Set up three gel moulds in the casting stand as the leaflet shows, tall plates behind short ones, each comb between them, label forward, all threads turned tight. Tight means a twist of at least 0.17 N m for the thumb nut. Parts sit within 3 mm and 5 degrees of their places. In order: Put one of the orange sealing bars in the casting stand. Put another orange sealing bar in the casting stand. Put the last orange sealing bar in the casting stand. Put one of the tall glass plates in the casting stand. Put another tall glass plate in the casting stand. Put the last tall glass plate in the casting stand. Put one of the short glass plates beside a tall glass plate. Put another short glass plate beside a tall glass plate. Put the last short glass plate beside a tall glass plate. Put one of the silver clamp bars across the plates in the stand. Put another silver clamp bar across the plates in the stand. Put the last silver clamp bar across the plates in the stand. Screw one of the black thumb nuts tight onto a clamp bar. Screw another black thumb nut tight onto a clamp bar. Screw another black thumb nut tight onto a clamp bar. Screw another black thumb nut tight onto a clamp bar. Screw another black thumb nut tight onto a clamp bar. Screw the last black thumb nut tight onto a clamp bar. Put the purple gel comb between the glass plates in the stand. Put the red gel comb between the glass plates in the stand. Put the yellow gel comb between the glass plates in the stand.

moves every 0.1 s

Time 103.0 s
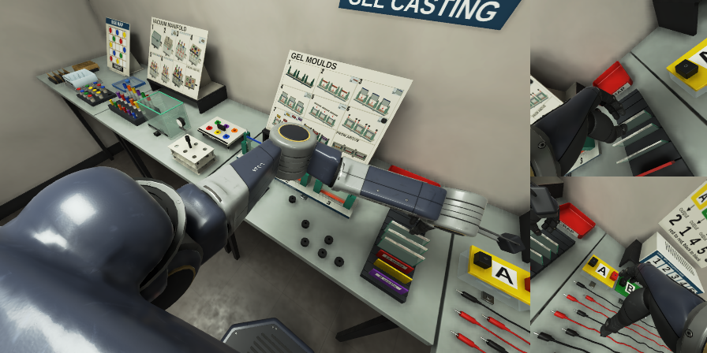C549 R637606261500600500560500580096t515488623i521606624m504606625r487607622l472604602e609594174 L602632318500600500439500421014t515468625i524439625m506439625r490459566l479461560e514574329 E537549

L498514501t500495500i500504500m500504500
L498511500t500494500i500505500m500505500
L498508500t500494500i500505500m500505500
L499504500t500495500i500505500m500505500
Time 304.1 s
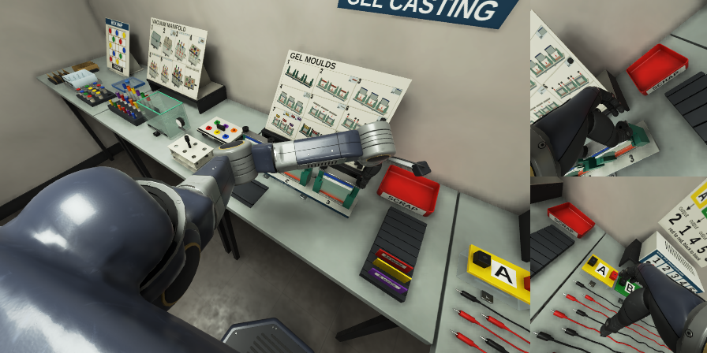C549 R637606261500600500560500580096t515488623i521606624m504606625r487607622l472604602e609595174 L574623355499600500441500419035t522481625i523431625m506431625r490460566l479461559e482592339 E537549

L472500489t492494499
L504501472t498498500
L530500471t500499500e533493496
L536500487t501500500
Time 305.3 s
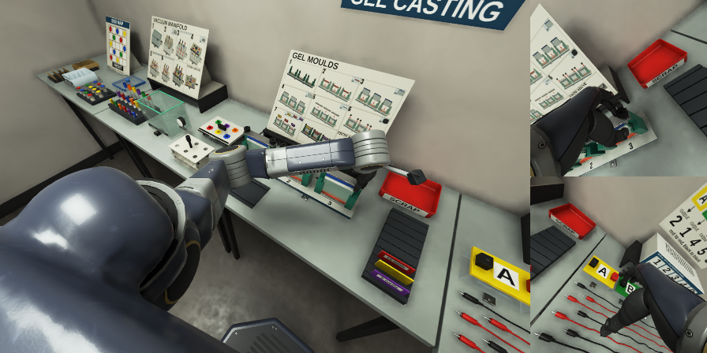C549 R638605260500600499560500580096t515488623i521606624m504606625r487607622l472604602e610595173 L574624348499600501443500418034t514476624i524425626m505428626r490460566l479461559e484593337 E537549

L526499508i500507499e519489500
L495499526i500502500
L470499527
L464500508i500499500
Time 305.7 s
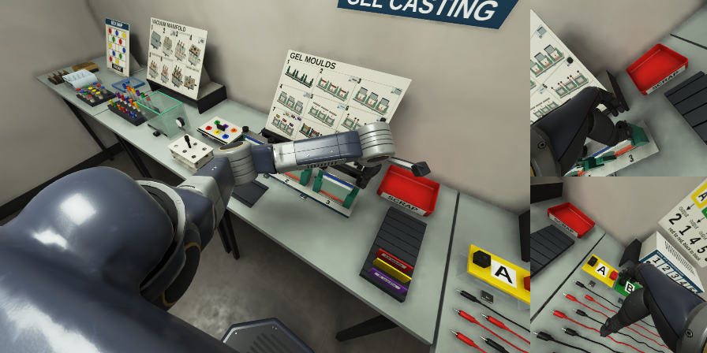C549 R637606261500600500560500580096t515488623i521606624m504606625r487607622l472604602e609595174 L574624355500600500441500419035t524481625i524431625m506431625r490460566l479461559e482592339 E537549

L472500489t492495499
L503500472t498497499e509500498
L529499471t500499500e532492497
L532499481i501504500
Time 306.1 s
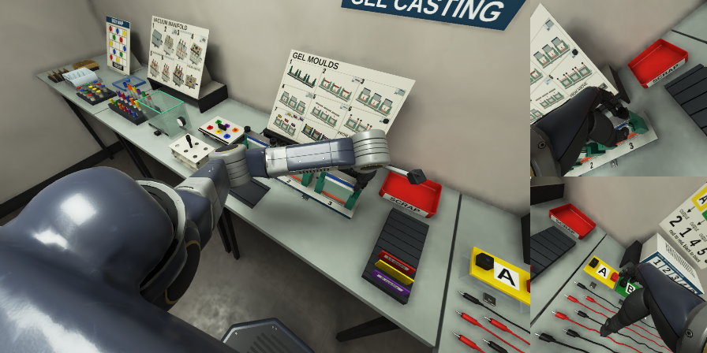C549 R638605260500600499560500580096t515488623i521606624m504606625r487607622l472604602e611594173 L574624348499600501443500418034t515475624i524425626m505428626r490460566l479461559e484593337 E537549

L517500498499502500500i500508499
L497499511i500502500m500505499
L486499513m500501500
L488500509i500499500
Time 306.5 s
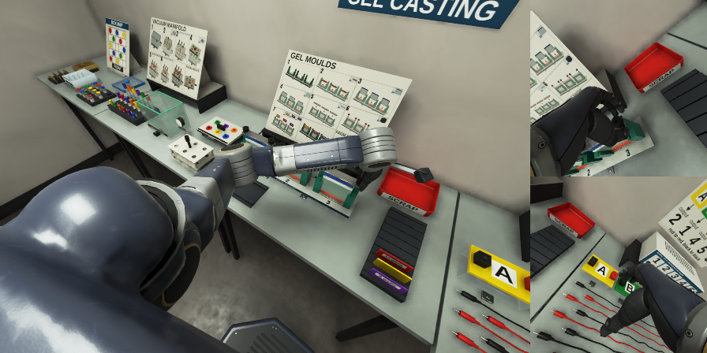C549 R637605261500600500560500580096t515488623i521606624m504606625r487607622l472604602e609594174 L575624351499600500441500419029t515476625i524432625m506431625r490460566l479461559e483593338 E537549

hold
hold
hold
L500499499500506500500
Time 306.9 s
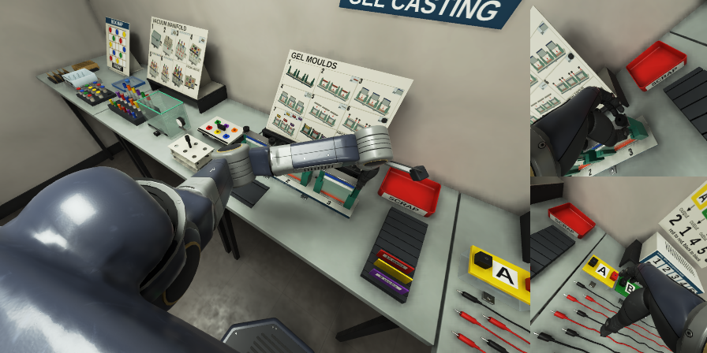C549 R637605261500600500560500580096t515488623i521606624m504606625r487607622l472604602e610594174 L574624352499600500441500419030t515476625i524431625m506431625r490460566l479461559e483593338 E537549

L500499500500511499500t500495500i500503500m500504500
L499499500500508499500t500494500i500504500m500505500
L499500500500504500500i500504500m500505500
L499500500500502500500t500500499i500504500m500505500
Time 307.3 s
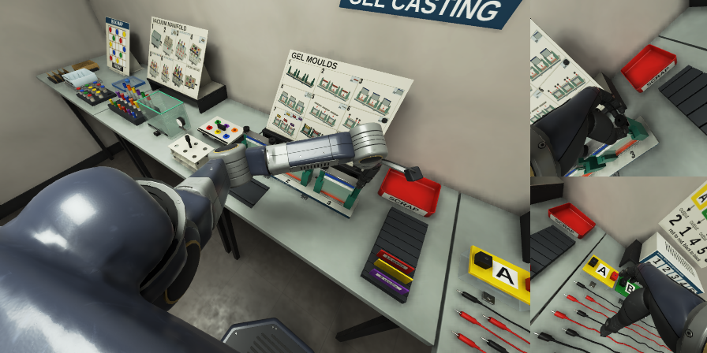C549 R637605261500600500560500580096t515488623i521606624m504606625r487607622l472604602e610594174 L575624352500600500432500426022t515472625i524435625m506436625r490460566l479461559e481593338 E537549

L499499500500502500500i500504501m500505500
L499499500500503500500i500504500m500500499
L499500500500503500500i500506500m500500499
L498500499500505499500t500501500i500507499
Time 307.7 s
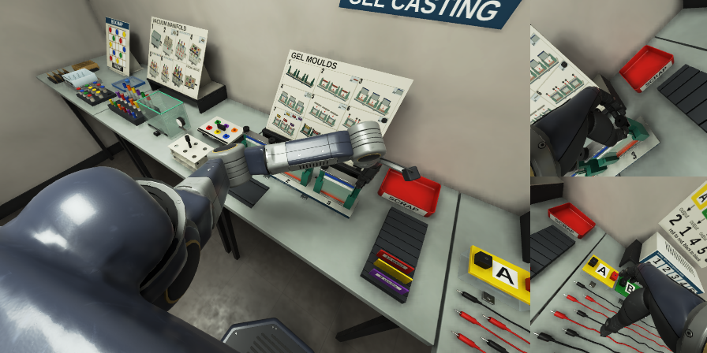C549 R637605261500600500560500580096t515488623i521606624m504606625r487607622l472604602e610594174 L575624352499600500429500429020t515473624i524439626m506437625r490460566l479461559e480593338 E537549

L498499499500508499500t500494499i499504499m500504499e494498502
L498499499499510500500t501481495i498508496m500510497r500500498l500499498
L498500499499511500500t503471490i497515494m499515494r500500497l501500497
L499499499500510500500t502470488i497517493m499515493r500500497l501500497
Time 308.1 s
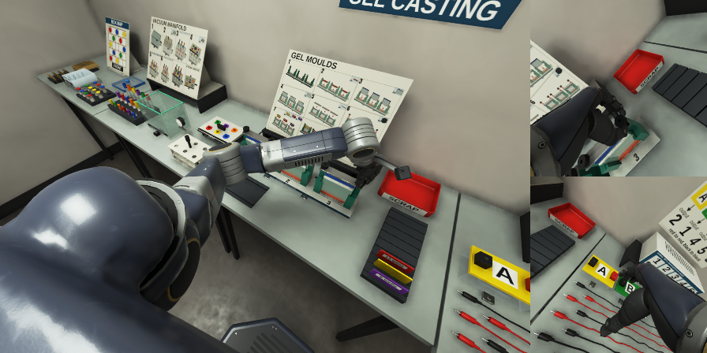C549 R637605261500600500560500580096t515488623i521606624m504606625r487607622l472604602e610594174 L575624352500600500420500440016t517471624i524440625m506439625r490460564l479461558e477593339 E537549

L499499499500509500500t502470488i497517493m499516492r500500497l501500497
L498499500500507500500t501471488r500500497
L498499500500506500500r500500497l500500498
Lr500500497l500500498
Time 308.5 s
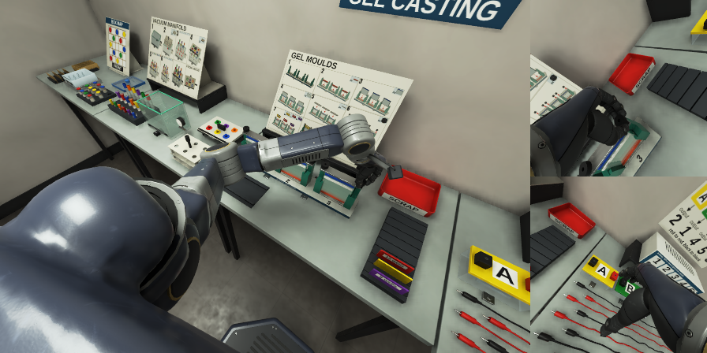C549 R637605261500600500560500580096t515488623i521606624m504606625r487607622l472604602e610594174 L575624351500600500414500449014t518470624i525441625m505439625r490460560l479461555e476593339 E537549

hold
Lt498471488i496515494r500499498l500499498
hold
hold
L499499500500502500500t498471488r499499499l500499499
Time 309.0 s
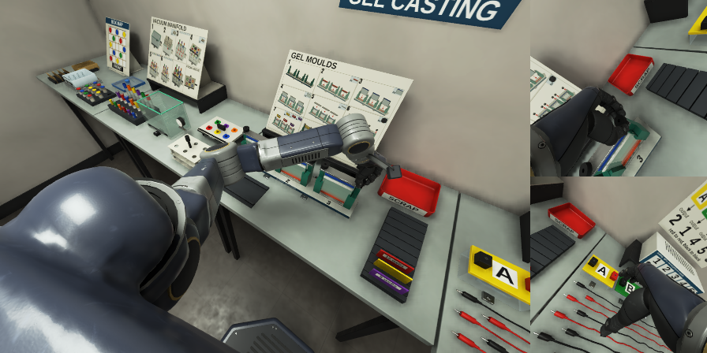C549 R637605261500600500560500580096t515488623i521606624m504606625r487607622l472604602e610594174 L575624351500600500413500450015t518470624i523441625m505439625r490459558l479460552e476593339 E537549

L498499500500505500500
L498499500500506500500
L498499500500505500500t497471489r500499499l500499499
L498499500500505500500
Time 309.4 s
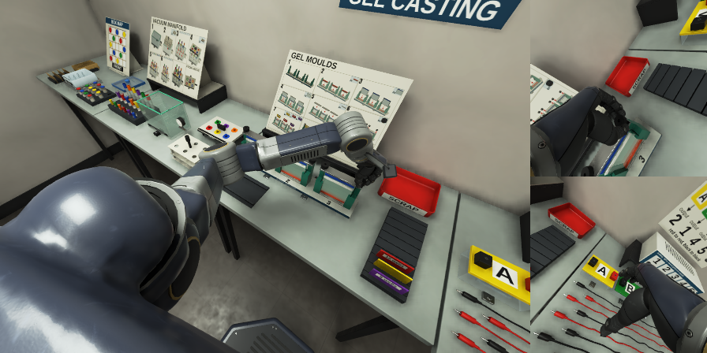C549 R637605261500600500560500580096t515488623i521606624m504606625r487607622l472604602e610594174 L575624351500600500410500457015t518470624i523441625m505439625r490458556l478458551e475593339 E537549

L499499500500506500500
L499499500500506500500t496471488r500499499
L498500500500506499500
L498500500500506499500
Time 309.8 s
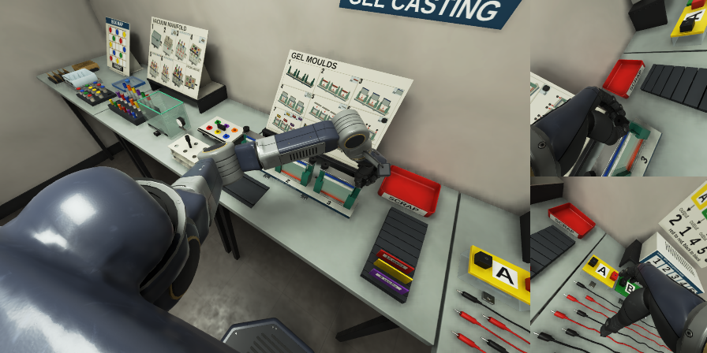C549 R637605261500600500560500580096t515488623i521606624m504606625r487607622l472604602e610594174 L575624351500600500406500465015t518470624i523441625m505440625r490457556l478458550e475593339 E537549

L498499500500506500500e499496502
L499499500500506500500t494471488i498516494
L499500500500505500500
L498499500500505500500
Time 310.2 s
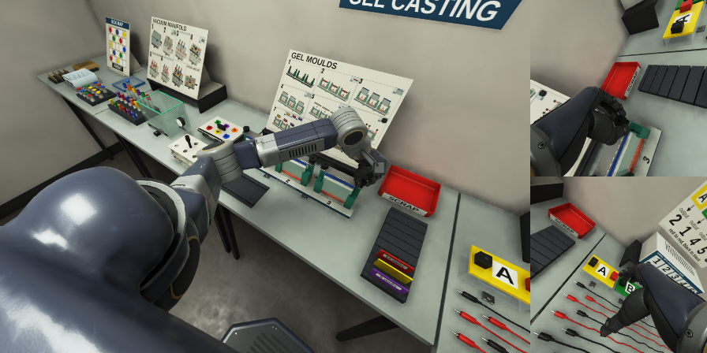C549 R637605261500600500560500580096t515488623i521606624m504606625r487607622l472604602e610594174 L575624351500600500404500472015t518470624i524441625m505440625r490457556l478458550e475592340 E537549

L499499500500506500500
L499500500500506500500
L498499500500506500500t493471487i497514494
L498499500500506500500
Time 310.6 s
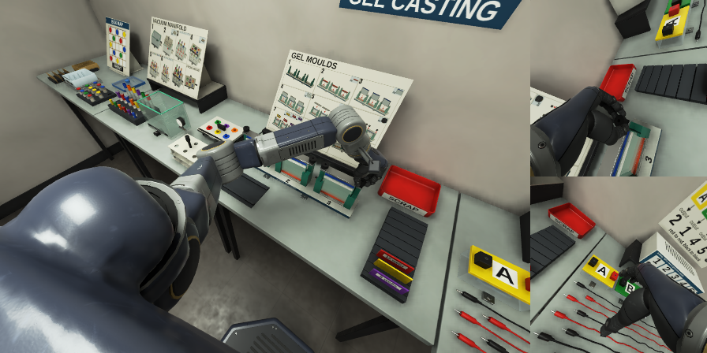C549 R637605261500600500560500580096t515488623i521606624m504606625r487607622l472604602e610594174 L575624351500600500402500480015t518470624i523441625m505440625r490457556l478458550e474592340 E537549

L499500501500506500500
hold
Lt492471487
hold
hold
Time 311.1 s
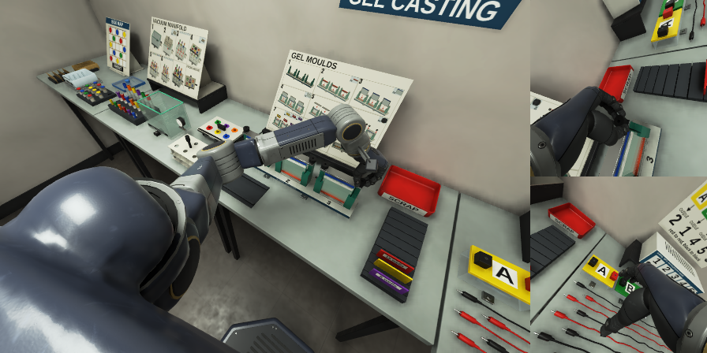C549 R637605261500600500560500580096t515488623i521606624m504606625r487607622l472604602e610594174 L575624352500600500401500484015t518470624i523441625m505440624r490457556l478458550e475592340 E537549

L499500500500500500500t491471487m501515493
hold
hold
Lt491470487i499513495m499515493
Lt496482494i499508497m499509496
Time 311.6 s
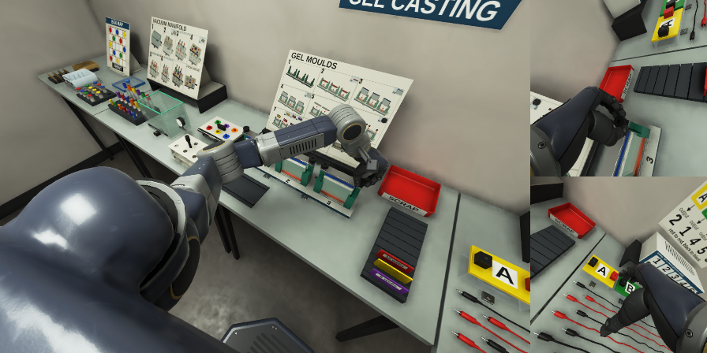C549 R637605261500600500560500580096t515488623i521606624m504606625r487607622l472604602e610594174 L575624351500600500401500483015t517471624i524442625m507439625r490457556l478458550e475592340 E537549

L498499501t499497499i499501499m500502499
L498499501500501500500t500501500i499498500m500499500
Lt499502500i499498500m500498500
L498499500t499503500i499497500m500497500
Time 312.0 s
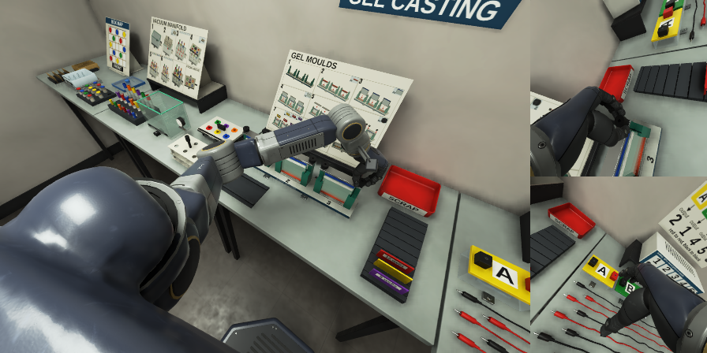C549 R637605261500600500560500580096t515488623i521606624m504606625r487607622l472604602e610594174 L575624352499600500401499484021t518474624i523439625m507437625r490457556l478458550e475592340 E537549

Lt498505500i500492500m500493500r500501501l500501501
Lt498506500i500489500m500492500r500501502l501503503
Lt498503500i501492500r500500505l500501504
L499499499m499497500r500501504l501502504
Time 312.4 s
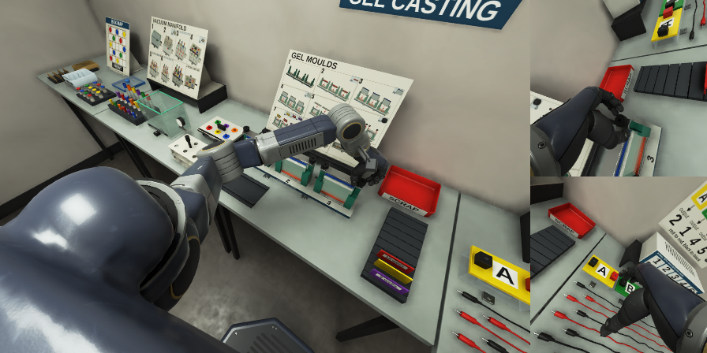C549 R637605261500600500560500580096t515488623i521606624m504606625r487607622l472604602e610594174 L575624352500600500401499484035t516479624i523428625m507429625r490458559l478460554e475592340 E537549

Lt499499500i501500500r500502507l501501505
Lr500501505
Lr500500504l500499503
L499498500r500500502l500500502
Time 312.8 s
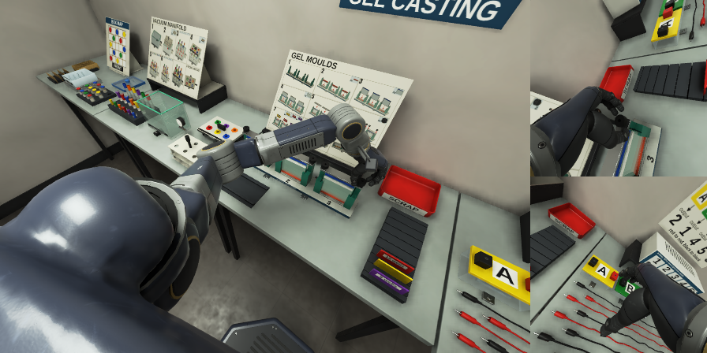C549 R637605261500600500560500580096t515488623i521606624m504606625r487607622l472604602e610594174 L575624352500600500401499484034t515478624i524429625m506428625r490459565l479461559e475592340 E537549

hold
L499496499t500494500i500506500m500506500
L499489499t500498500i499501500m500501500
L500485494500499499500t501489498i499505499m500505499r500500498l500499499
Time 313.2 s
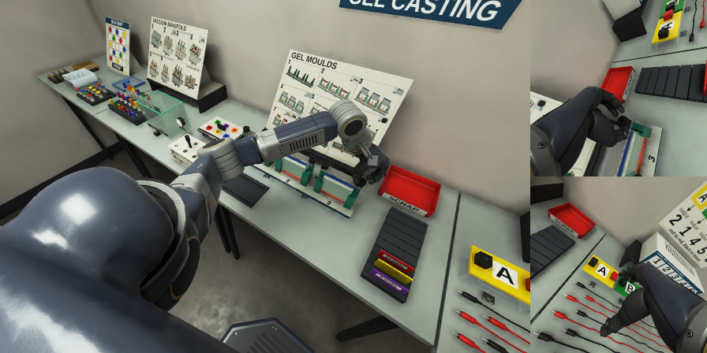C549 R637605261500600500560500580096t515488623i521606624m504606625r487607622l472604602e610594174 L575620351500600500401500484028t515474624i524431625m506431625r490460566l479461559e475591340 E537549

L503489482500496499500t500497500i500504500m500505500r499500500l500499500
L505496469500491500500m500504501
L507501455500486501500t499500501i500503500m500504500r500500501l500500501
L507506446500482500500t500498501i500503500
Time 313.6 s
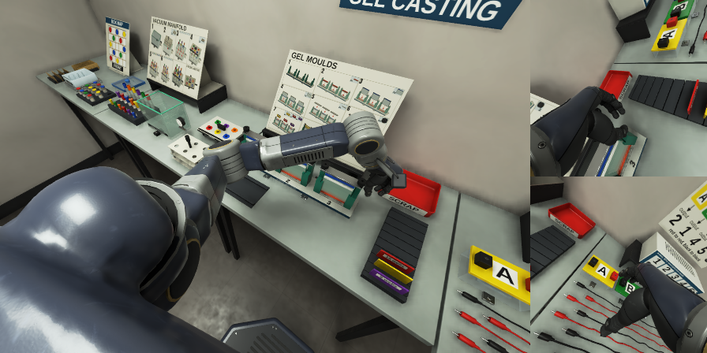C549 R637605261500600500560500580096t515488623i521606624m504606625r487607622l472604602e610594174 L578619336500600500405499468019t515471624i524436625m506437625r490460566l478460560e478591339 E537549

L503514443501479500500t501493498i499503499m500504498r500500499l501500500e521509492
L500519443500478500500t500499500i500500501m500501500r501500500e526511488
L498520443500477499500t500494498i500502499m500502499r500500499e532514483
L498520443500478499500t501487496i499507498m500506498r500500497l500500497e537514478
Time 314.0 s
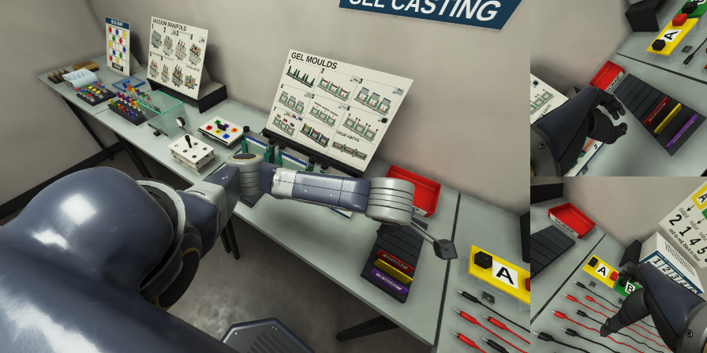C549 R637605261500600500560500580096t515488623i521606624m504606625r487607622l472604602e610594174 L578628310500600500421500439010t515465623i523439625m506440624r490460565l479460559e490596334 E537549

L499518444500479500500t500501501i500501500m500499501r499500500l500501500e541512473
L500515449500482500500t500499500i500501500m500501500r500500499l500500499e539510471
L500512460500487500500t499509503i501496502m500496502r500500502l500500502e530507475
L500508473500492500500l500500501e519504483
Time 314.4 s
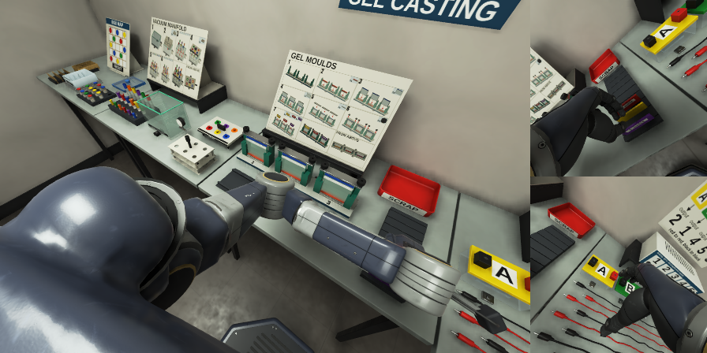C549 R637605261500600500560500580096t515488623i521606624m504606625r487607622l472604602e609595174 L579634290500600501437500422011t515465624i524439625m506440625r490460565l479461559e505601323 E537549

L499503488
L499500497i500499500
hold
L499499500
hold
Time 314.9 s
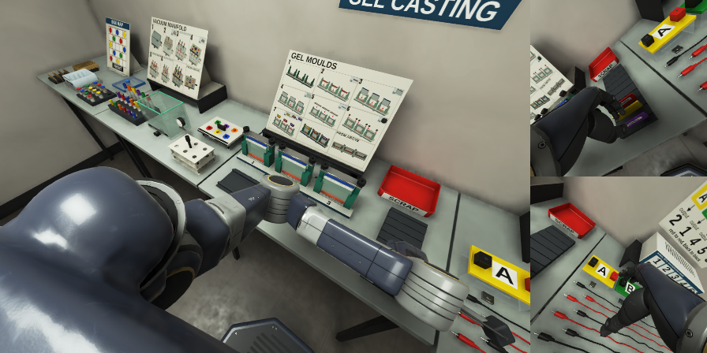C549 R637606261500600500560500580096t515488623i521606624m504606625r487607622l472604602e610595174 L579635289500600500438500421015t515468625i524438626m506438625r490460566l478461560e508602321 E537549

hold
hold
L499498501
hold
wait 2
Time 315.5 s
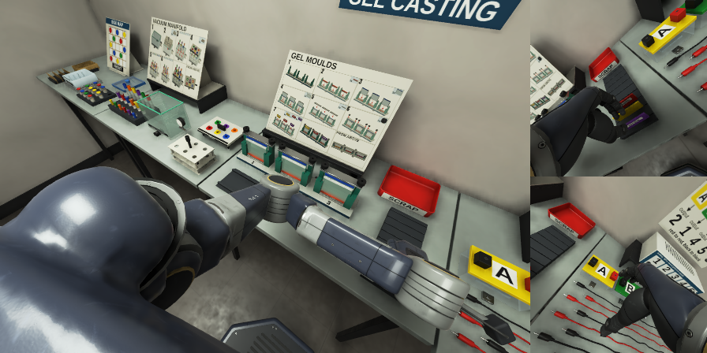C549 R637606261500600500560500580096t515488623i521606624m504606625r487607622l472604602e610595174 L579634289500600500438500421015t515468625i524438626m506438625r490460566l478461560e508602321 E537549

L498508498500499499500
L499516497
L499517497499499500500
L499514498
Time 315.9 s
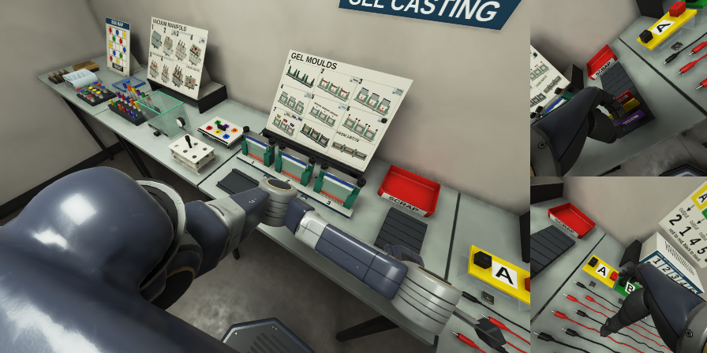C549 R637606261500600500560500580096t515488623i521606624m504606625r487607622l472604602e610595174 L579640288500600500439500420015t515468625i524438626m506438625r490460566l478461560e507604319 E537549

L499512499
L499509500t500495500i500505500m500504500
L499504501t500494500i500506500m500505500
L499501502t500494500i500506500m500505500
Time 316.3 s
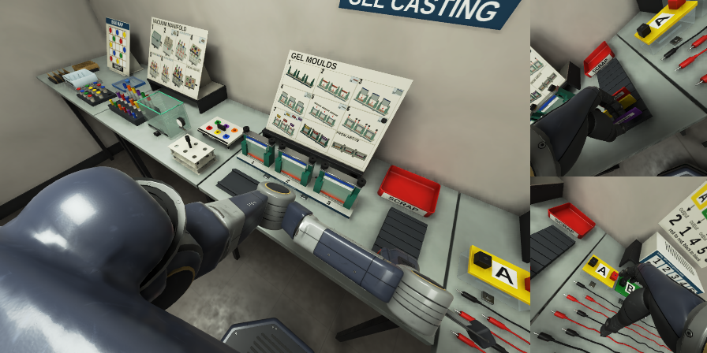C549 R637606261500600500560500580096t515488623i521606624m504606625r487607622l472604602e610595174 L579644288500600500440500420008t515465625i524442626m506441625r490460566l478461560e505606319 E537549

Lt500495500i500506500m500505500
L500500501t500495500i500506500m500505500
Lt500498500m500505500
Lt501494497i499503498m500502498
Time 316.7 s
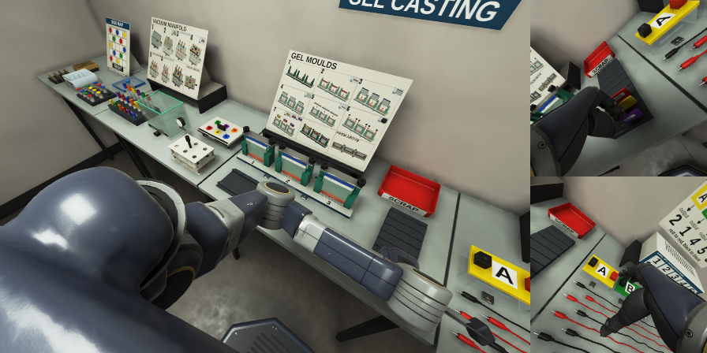C549 R637606261500600500560500580096t515488623i521606624m504606625r487607622l472604602e610595174 L580644289500600500440500420001t515462625i524446627m506446626r490460566l478461560e505606319 E537549

Lt501487495i498505497m500503497r500500497l501500497
Lt502483493i498506496m500504496
Lt502485495i498507497m499505497r500500497
Li498508497m499506497r500500497l501500497
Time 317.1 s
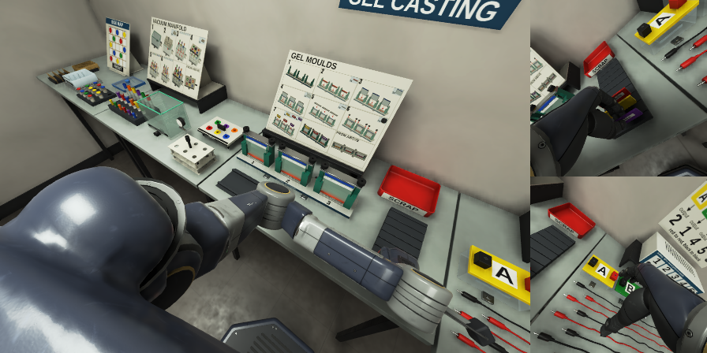C549 R637606261500600500560500580096t515488623i521606624m504606625r487607622l472604602e610595174 L580644289500600499440500420000t515460624i524446625m506445625r490460563l479461557e505606319 E537549

L498497499t502487495
L498489499r500500497
L498482501r500499497l500500498e506491504
L494480506
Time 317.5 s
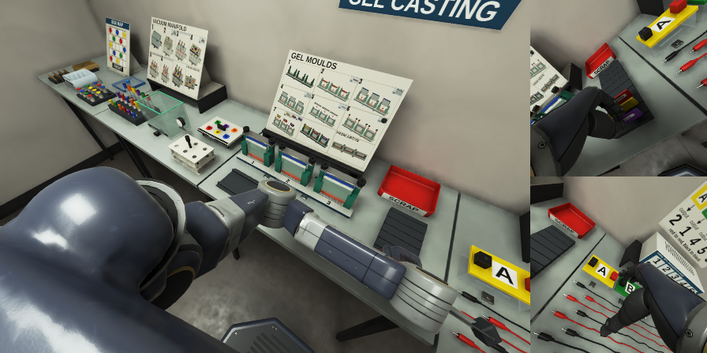C549 R637605261500600500560500580096t515488623i521606624m504606625r487607622l472604602e610594174 L579640289500600500440500420000t515460624i523446626m506445625r490460559l479461554e506604320 E537549

L489480513501500500500
L482476525502500499500r500499498l500499498
L476473534e474492522
L477477544501499499500e468491524
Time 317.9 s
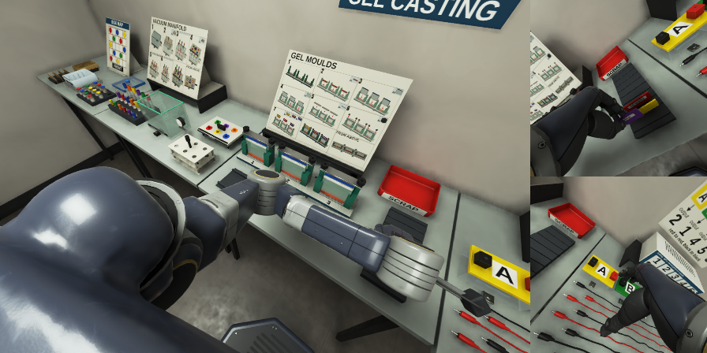C549 R637605261500600500560500580096t515488623i521606624m504606625r487607622l472604602e610594174 L572630299501600501439502420000t515460624i523446626m506446625r490459557l479460552e499601327 E537549

L481482552502499499500r499499499l500499499e463493523
L485487555502499499500e462494519
L487489556503499498500e462494516
L487490556e463494513
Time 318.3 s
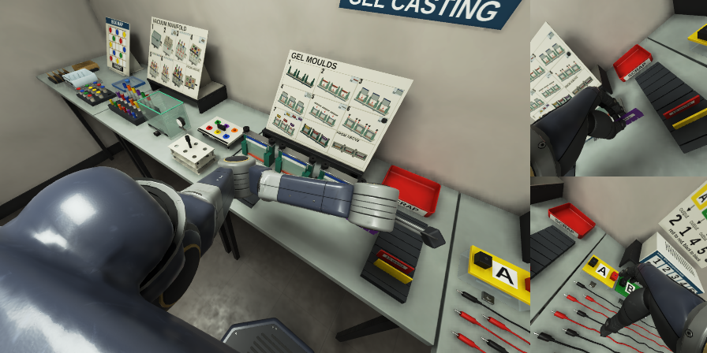C549 R637605261500600500560500580096t515488623i521606624m504606625r487607622l472604602e610594174 L566623323504600504441506420000t515460624i523446626m506446625r490458556l478459551e483598335 E537549

L486490556502500499500e465494509
L486490555503500499500e469493507
L487490551502499498500e473494505
L489491541
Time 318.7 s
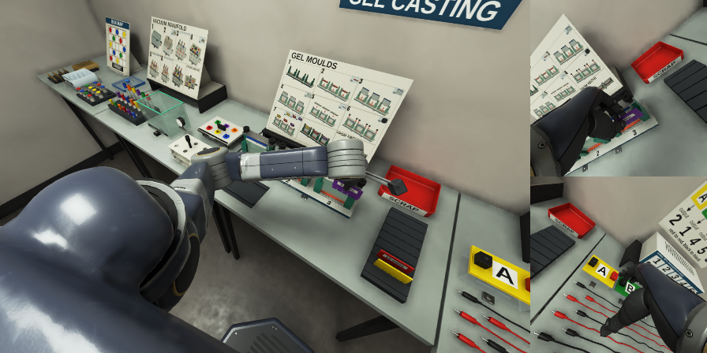C549 R637605261500600500560500580096t515488623i521606624m504606625r487607622l472604602e610595174 L560619347505600507441509420000t515460624i523446626m506446625r490458556l478459551e469596338 E537549

L492493529501500499500
L496496514
L498499503
hold
